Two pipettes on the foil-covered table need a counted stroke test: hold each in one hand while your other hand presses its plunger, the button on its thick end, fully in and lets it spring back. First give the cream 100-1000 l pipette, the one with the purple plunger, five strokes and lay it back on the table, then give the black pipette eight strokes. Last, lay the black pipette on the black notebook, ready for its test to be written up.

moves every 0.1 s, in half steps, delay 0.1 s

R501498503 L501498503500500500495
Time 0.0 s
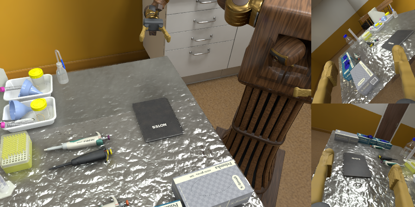C544 R503645500509507401401495491100e553592578 L610630395400507505507540591100e717569389

R492504489501506498500 L495500504501500498500
R482510467505514496495 L488504505502502496488
R466516438508524493500 L477510505504502493500
R451522414512534491496 L468514505506504489490
R442526397513542489500 L458518506508504486500
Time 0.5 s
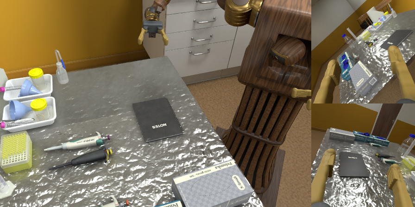C544 R499647492499510401400498500091e551593578 L608631395401510506509538592078e714568389

R437530390516546488497 L450520507510504482490
R434532388516548488500 L445522509511504481500
R433532385517548486497 L442524509511506481489
R440530394516544488500 L445522509510506482500
R448526408514540487500 L450520507509504484500
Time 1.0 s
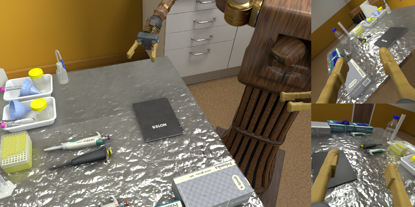C544 R486653471471520406405504530085e545604576 L597636395403521510517530594058e701566388

R457522421513534489500 L458518506508504486500
R459522425512532491497 L459516507508504486490
R459522421512532491500e446662429 L458518509508504486500
R456522414512534491496e430640407 L457518508509504484490
R446522407513538489500 L451520510509504484500
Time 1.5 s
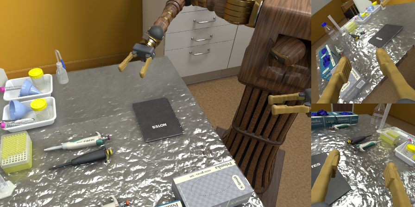C544 R478659455454530417414507550078e539632570 L589639396406530514522523595038e692565388

R440520401513542489497 L449522511510506482490
R444518407513542489500 L450520511510506482500
R451514418512536491500 L455518512509504484500
R461512433511532492500 L462516511507504488500
R467510452509528496500e415446396 L471512511506502489500
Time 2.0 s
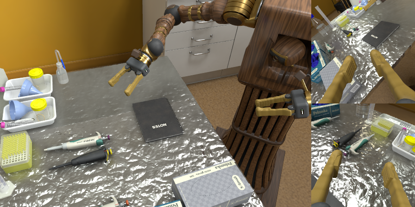C544 R468663436438540433429508570075e524641550 L580643397410539519527515595028e684566388

R477506476e434438425 L481510510
Re454440452
R488496521503508499497e467434473 L497502510501500498490
R474488538502512501500e462382474 L497502510
R475488525502512501500e452342442 L495502509501502498500e482520490
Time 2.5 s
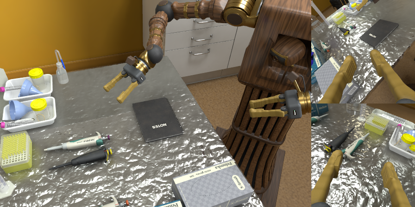C544 R464664433432542440436506577072e516632543 L577644397411542520528512595024e681567387

R498444449493498508500e442284372 L492504510501502498500
R509480450495500497500e448292353 L492504510502502496500
R514506467501500494500e462322358 L491506509
R504536493508506489500e479390377 L492506510502500496500
R494530499507508492500 L489504512
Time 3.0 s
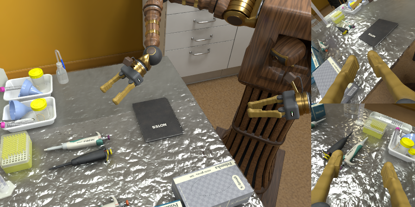C544 R462664428430543443440506580072e508602528 L575645397413543522529511595018e679568387

R490514492506510494500 L490504510502500496500
R492506486 L492504507
R490502485504508497500 L492504510502502496500
R486504483504510497497 L490506510502502496491
R474510460507520495500 L481510510504502493500
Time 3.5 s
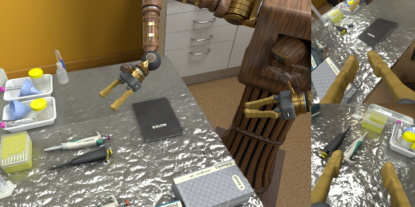C544 R460666424428547448444506583071e507596518 L573646397414545523530509595018e678568387

R460518432511530492495 L468516508506502489489
R449524410513538489500 L461518508508502486500
R448528400514542487500 L462518507507502488495
R459522409513538489500 L469514506506502489500
R471516425509532491500 L477510505505502491500
